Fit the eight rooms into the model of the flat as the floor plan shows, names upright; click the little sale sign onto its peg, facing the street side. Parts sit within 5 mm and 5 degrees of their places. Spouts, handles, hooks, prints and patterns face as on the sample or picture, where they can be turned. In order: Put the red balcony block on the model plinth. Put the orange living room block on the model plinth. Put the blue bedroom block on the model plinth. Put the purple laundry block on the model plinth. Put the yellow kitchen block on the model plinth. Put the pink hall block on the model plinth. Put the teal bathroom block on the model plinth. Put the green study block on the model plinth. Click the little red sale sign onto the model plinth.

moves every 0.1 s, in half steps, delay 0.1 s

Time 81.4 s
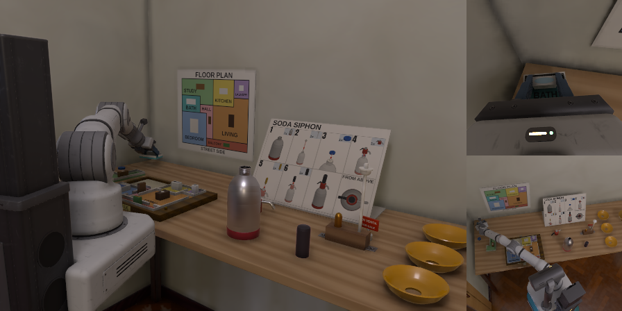C512 R410595680530557576593499464045e407538547

hold
R500494494
R501490485500502500500
R504488467
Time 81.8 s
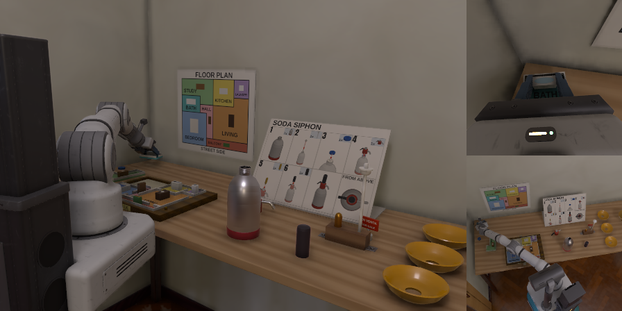C512 R410595680530557576593499464045e407535546

R505492446500504500500
R507492422500506500500
R508492404498508501500
R512492391498508501500
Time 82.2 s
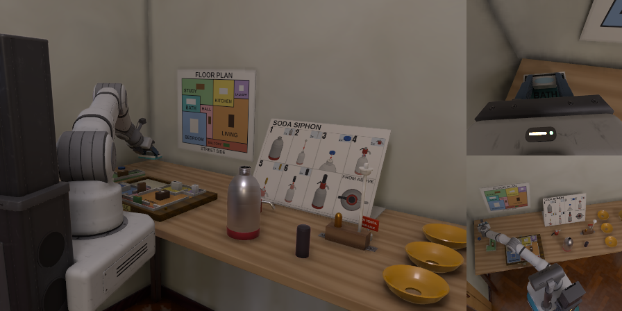C512 R411593668532557576592499461045e406515541

R514492384498510501500
R512492380500510500500
R512492380500510500500
R512494380500510500500
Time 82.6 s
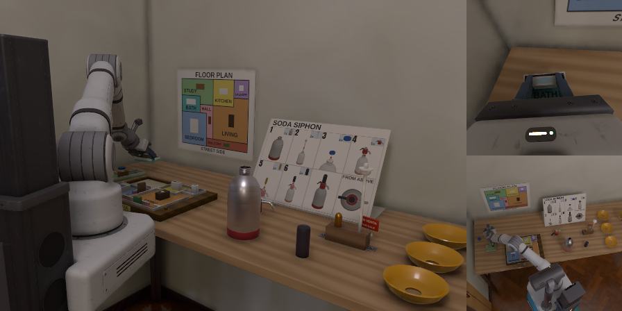C512 R413591645536557574590499456045e406496531

R514494379498512501500
R514492379498512501500
R512492380500510500500
R512492380499510498500
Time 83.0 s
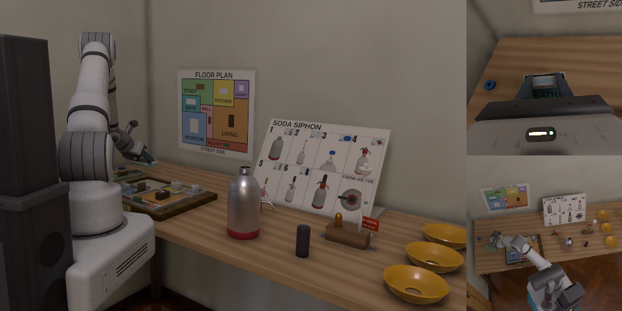C512 R415590620540558571587500451045e405483521

R512494380499510498500
R513496382500510500500
R514502384500510500500
R513508394499510498500
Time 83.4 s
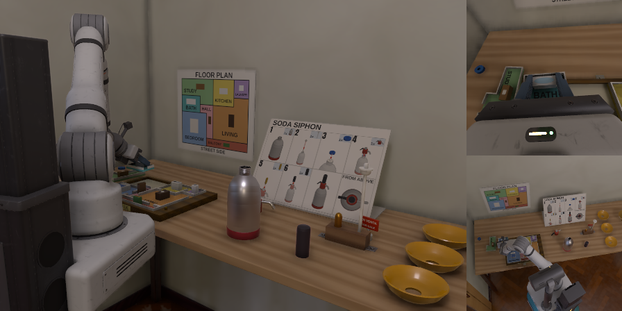C512 R417589599544557569584500446045e404476514

R510514412499510498500
R507522447
R503526478
R501522497
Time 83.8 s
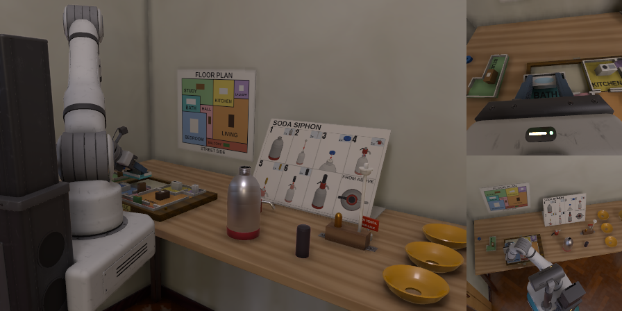C512 R419592581548557567581500442045e402473510

R500514500
hold
hold
hold
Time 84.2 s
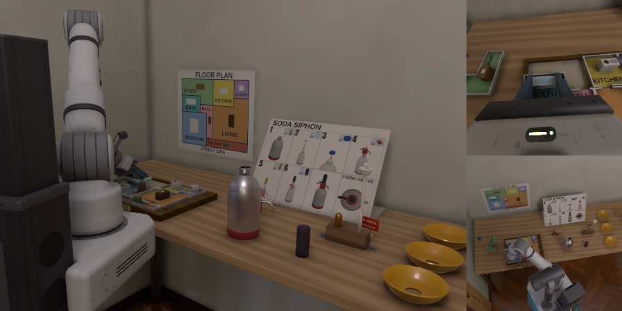C512 R419595581548557566581499442045e401475512

R499504503
R499508503498500501500
R499514503
R500516500
R501512497
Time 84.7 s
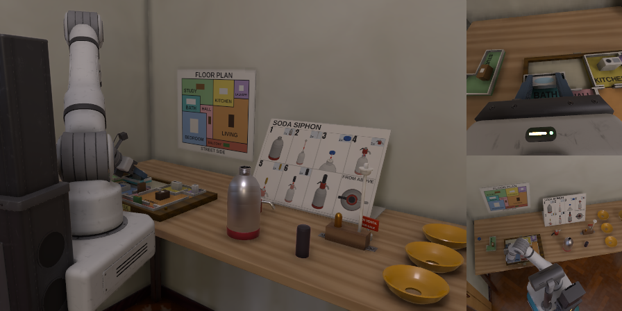C512 R419597581548558566581499442045e401476513

R503508497
R505506496
R501510497
R496510499
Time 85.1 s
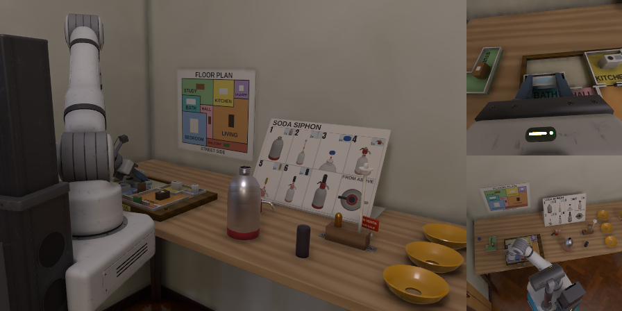C512 R420599581548558566581499442045e401477514

R491510499
R493508498
R497506499
R500504500
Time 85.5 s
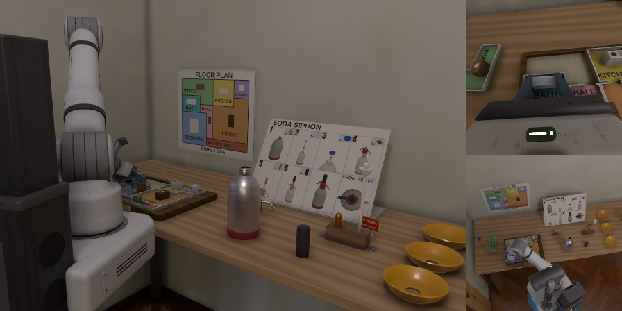C512 R419601581548558566581499441045e399479516

hold
hold
R500502500501500502510
hold
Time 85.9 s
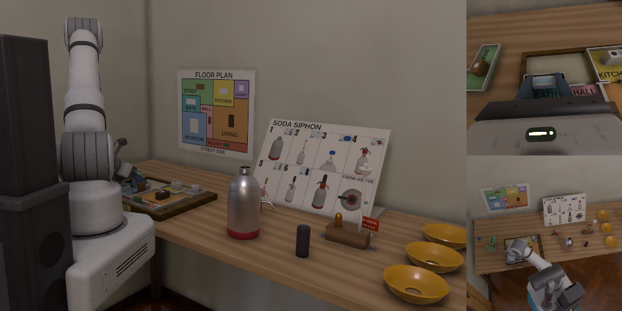C512 R419601581548557566581499442045e399479516

R500502500
hold
hold
hold
R500478500
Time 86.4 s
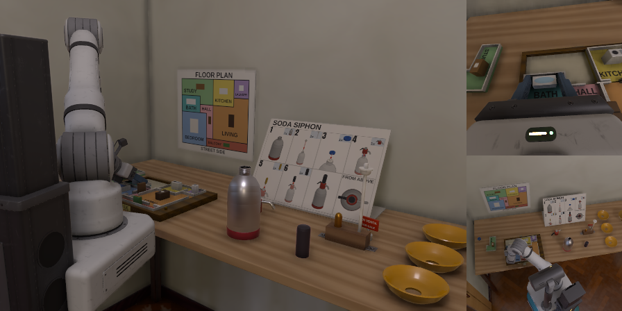C512 R418601581548558566581500441055e399479516

R499456503
R490440514498500501500
R479444530
R460460556496504501500
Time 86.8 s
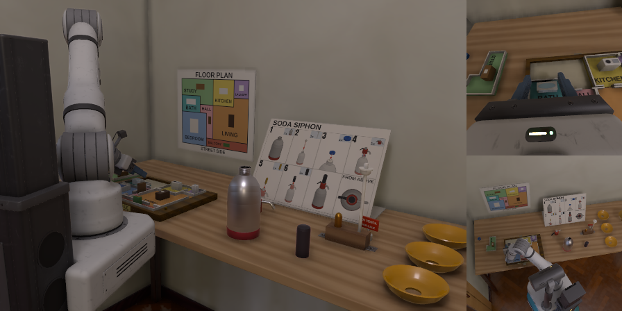C512 R417593583548558566581500442055e401474511

R447478575497504503474
R438492586495504504500
R438498586495504504500
R438502584495506504500
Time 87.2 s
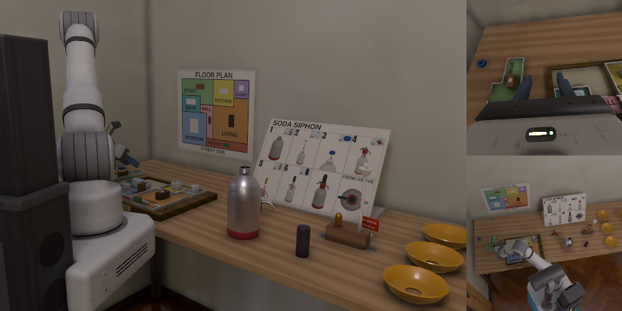C512 R407589597549561563579499439046e398475511

R439504582497504503500
R448506572497502503500
R458510558499502503500
R476514536
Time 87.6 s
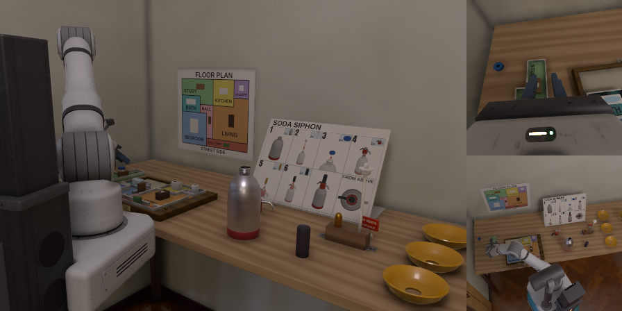C512 R396590613549564559577499437029e393484518

R488518515
R499514503500500500500
R500510500
hold
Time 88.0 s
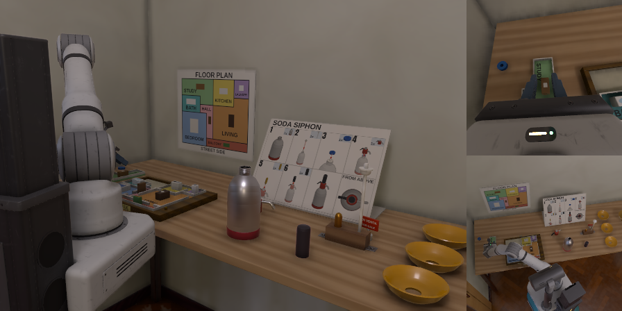C512 R393593616549564559577499436029e390490522

hold
hold
hold
R503514503
R506528504501500502500
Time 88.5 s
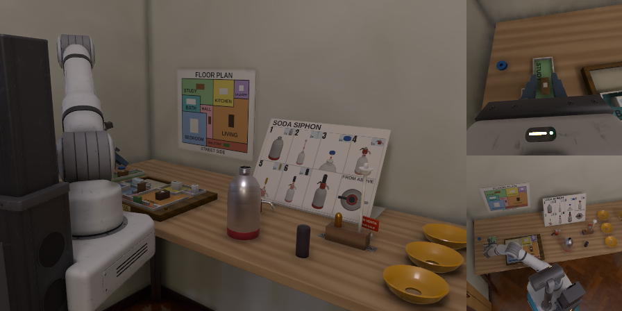C512 R394593616549564559577499436029e390490522

R506538506
R506534506
R504526505
R503514503
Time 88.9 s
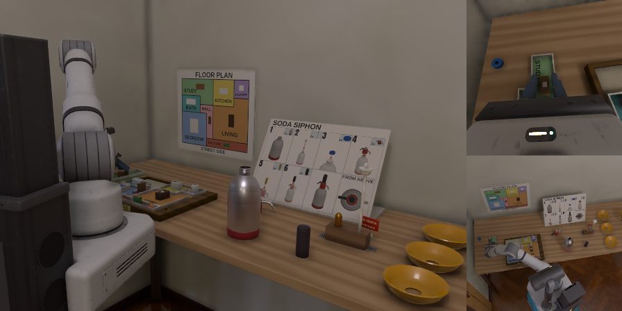C512 R395600618549564559577500436029e390494526

R503506501
hold
R500500500
R500498500500500500471
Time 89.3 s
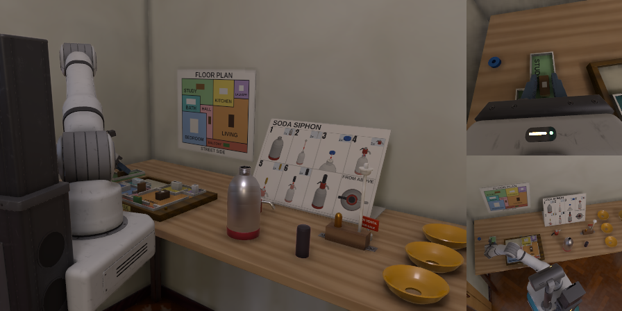C512 R395601618549564559577500436029e390495526

hold
hold
hold
R499500498
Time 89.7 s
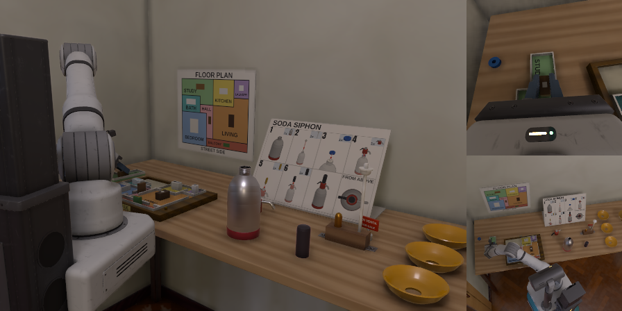C512 R395601618549564559577500436019e390495526

hold
hold
R500500500
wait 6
R500484500
R498466501
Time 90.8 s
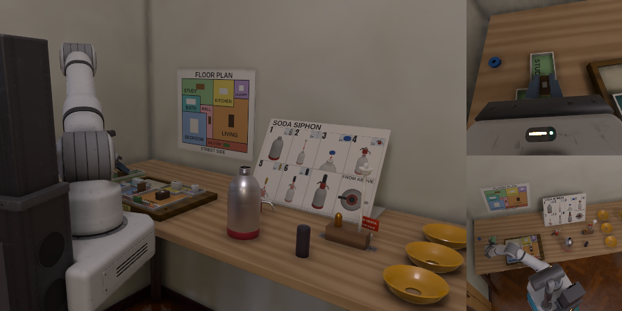C512 R395601618549564559577500436019e390495526

R498454501
R499458498
R500472500
hold
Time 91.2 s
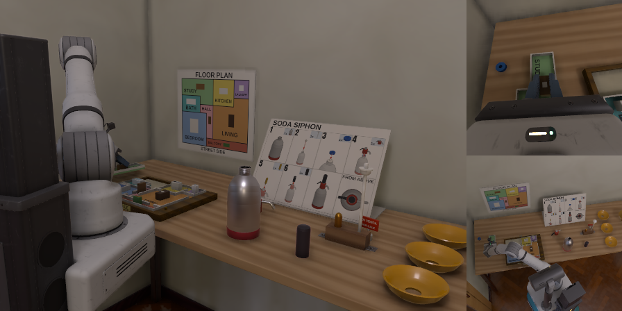C512 R395593618549564559577500436019e391491523

hold
hold
hold
R510494505500496500500
R523490511496490501500
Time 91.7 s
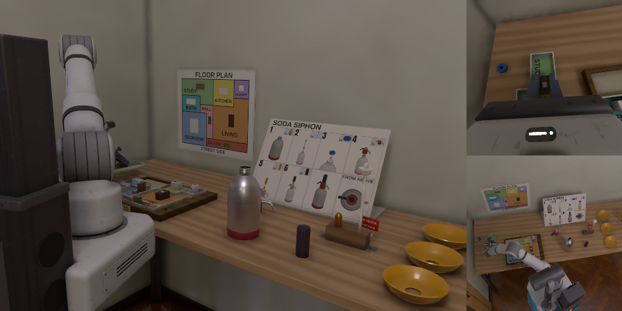C512 R395593618549564559577500436019e391490523

R542490519492482503500
R556494523486472503500
R565496524485466501500
R569496523486464503500
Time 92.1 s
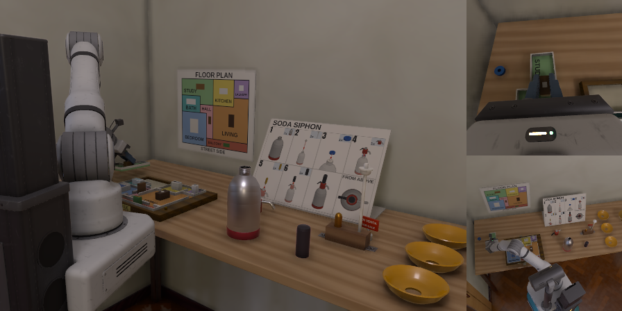C512 R402591621541568561584498446019e398487523

R563496519488462502500
R561494511490460501500
R554494503491460499500
R551494500492460501500
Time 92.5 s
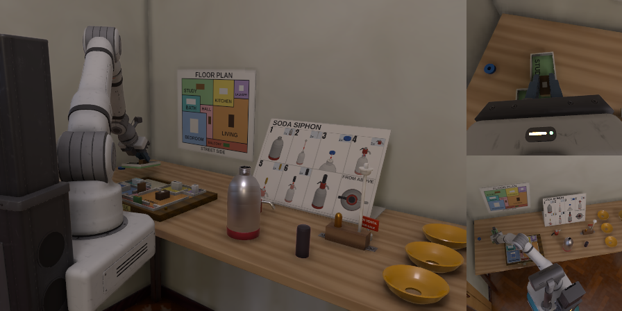C512 R417591625522574563596494473019e414482522

R544496494494460500500
R540496488496458501500
R536494482496458501500
R532494476498460501500
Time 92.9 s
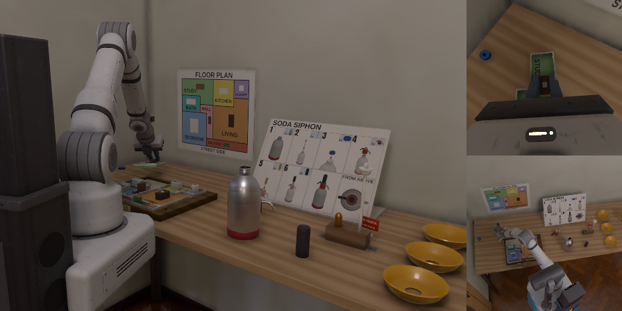C512 R425590624504577564600494502019e424479520

R528496471500460500500
R525496466503460501500
R521494461503460503500
R516494454503460503500
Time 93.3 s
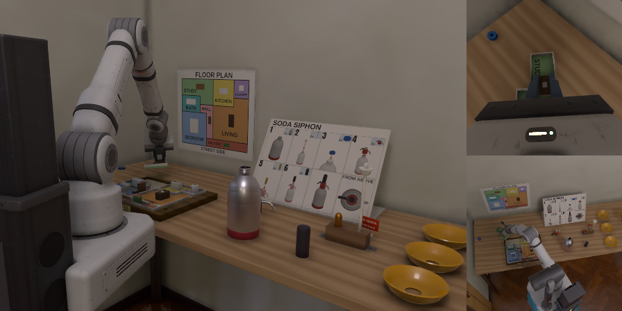C512 R431589618486577562595494529019e432477517

R512494449505458503500
R511494444506458504500
R507492439506460506500
R501494434507462508500
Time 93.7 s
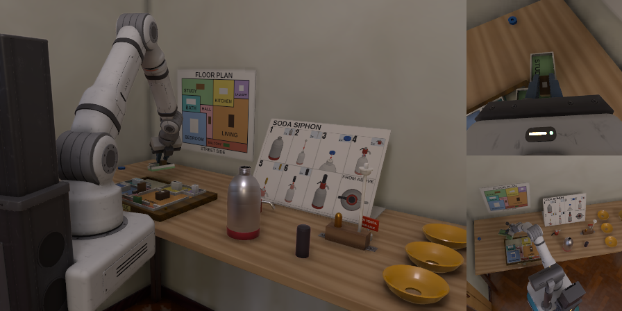C512 R433588607466574558583495555019e439475513

R497496429510462509500
R498500425510462511500
R496506425508466512500
R493512435504472511500
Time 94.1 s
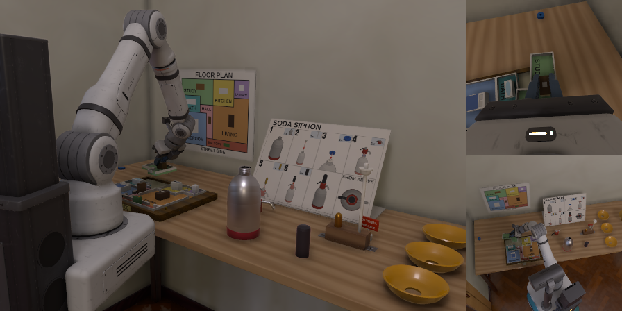C512 R433587595449569552569495572019e444474511

R492522458501482508500
R496528482497492505500
R499524496
R500512500
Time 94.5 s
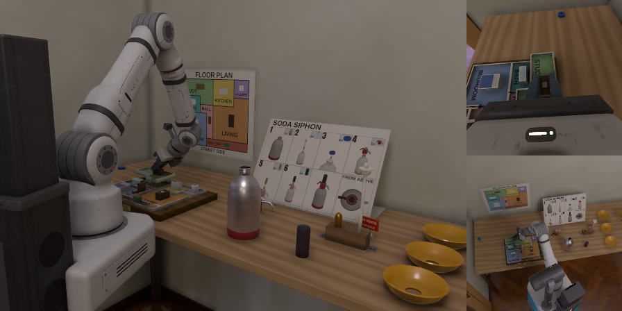C512 R432591585439564546558498581019e449476512

R500504500498502501500
hold
hold
hold
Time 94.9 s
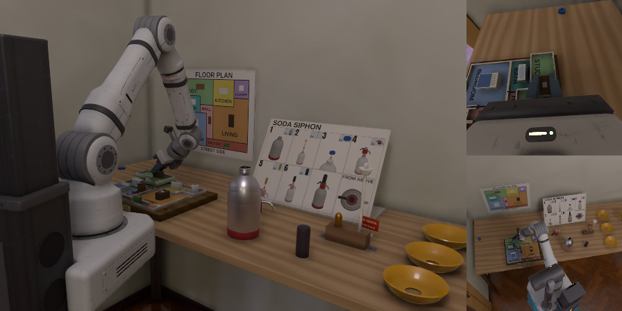C512 R432593586438565545559500581019e449477513

R502500499
R501504502
R500510500
R500514500
R501512496
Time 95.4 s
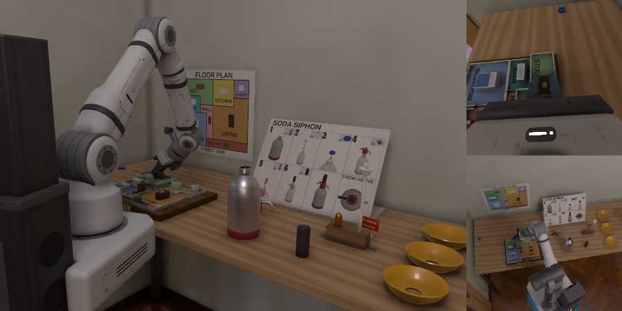C512 R432594586438565545559500581019e449478513

R501508496
R501506496
R499508498
R501510502
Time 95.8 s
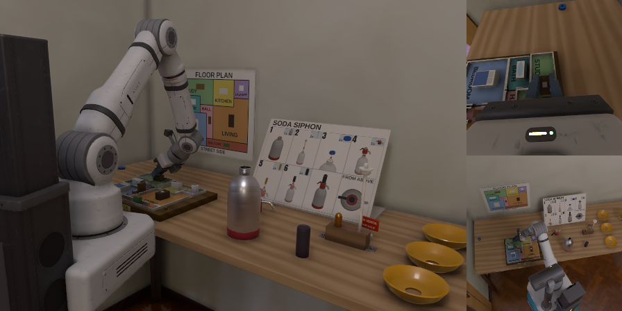C512 R432596585439565545559500581019e450479514

R499512503
R499510504
R498506501
hold
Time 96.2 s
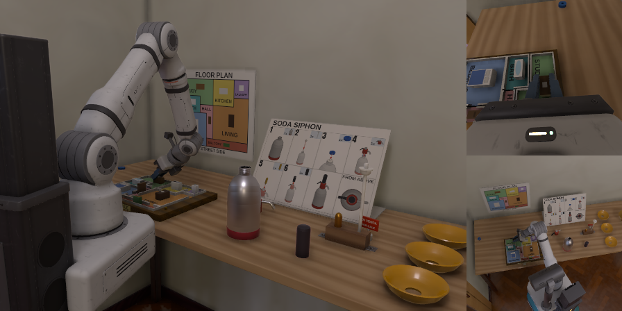C512 R432598586438565545559500581019e450481516

hold
R500502500500500500510
hold
hold
hold
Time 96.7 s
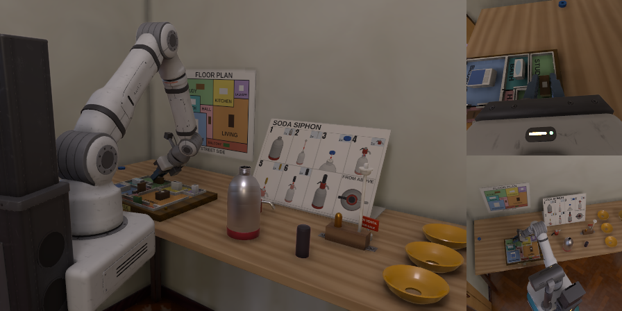C512 R432599586438565545559500581029e450481516

R500498500
hold
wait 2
R500482500
R502464499
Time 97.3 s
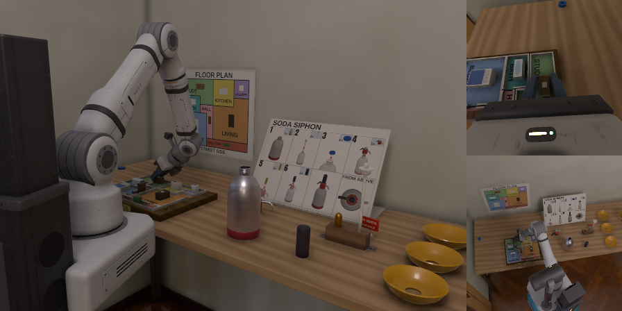C512 R432599586438565545559500581029e450481516

R519446500503508495500
R538440500504516492500
R563446498502528493500
R578462495496534493487
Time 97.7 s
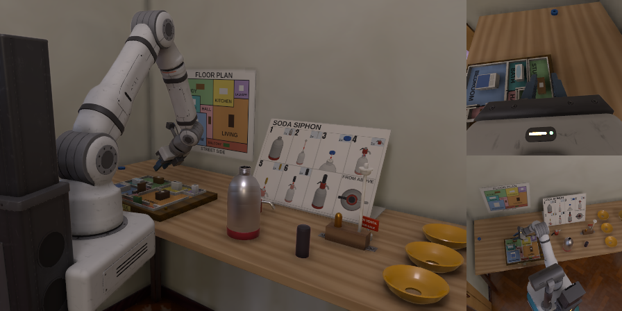C512 R438587586446566552567496574029e449472507

R589474493494540494500
R590478493494540494500
R590480491494542494500
R589482489494540494500
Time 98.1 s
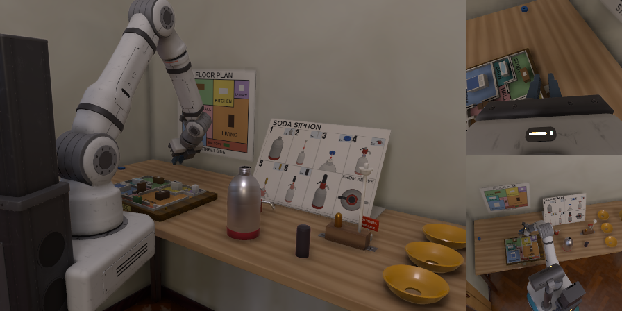C512 R456582584465570562585496553016e450467499

R588482487494540496500
R589482483494540496500
R589480483494542496500
R586480479494542496500
